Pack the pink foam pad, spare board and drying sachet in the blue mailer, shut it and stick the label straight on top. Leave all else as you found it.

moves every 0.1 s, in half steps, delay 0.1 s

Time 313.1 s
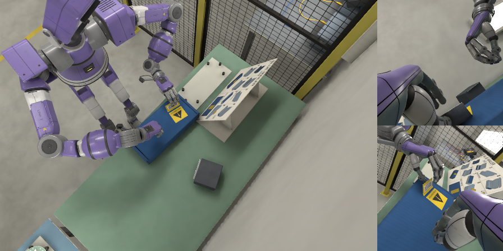C569 R464805355506600505576493565000t514545623i521550625m505549624r487551622e372756324 L485810398544563435465578552021t515472624i521436625m504436625r488437622e484760499

L498504502t500497499i500501500
Lt499502500i500498500
Lt499500500i500499500r500499500
Lt500501501m500501500r500502500
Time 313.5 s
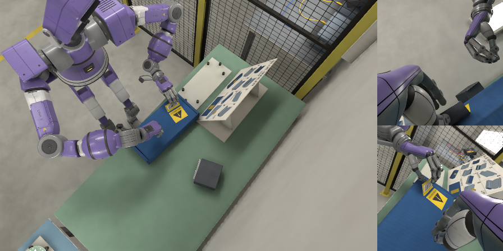C569 R464805355506600505576493565000t514545623i521550625m505549624r487551622e372756324 L484811398544563435465578552017t515470624i521438625m504437625r488437622e484761499

L500504500t500496501i500503501m500505500r500506500
L500508502i500504500
L497512504t500494500i500506500m500505500r500506500
L497514504t500494500i500506500m500505500r500506500
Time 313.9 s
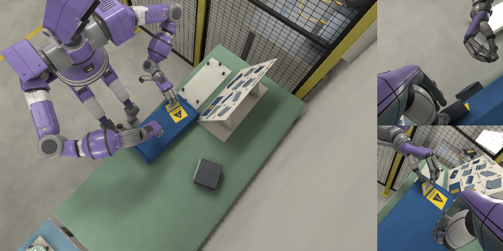C569 R464805355506600505576493565000t514545623i521550625m505549624r487551622e372756324 L484812399544563435465578552010t515467625i521441626m504442625r488443622e483761499

L497510504t500494500i500505500m500505500r500506500
Lt500494500i500506500m500505500
Lt500497500i500502500m500501500r500503499
Lt500493498i500504498m500502499
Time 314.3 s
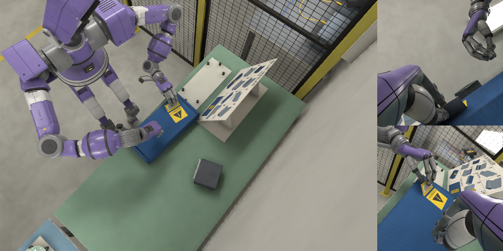C569 R464805355506600505576493565000t514545623i521550625m505549624r487551622e372756324 L483814399544563435465578552000t515461625i521447626m504447626r488448623e483762499

Lt501489496i499506497m500503498
Lt501486494i500505497r500502499
Li500504498
hold
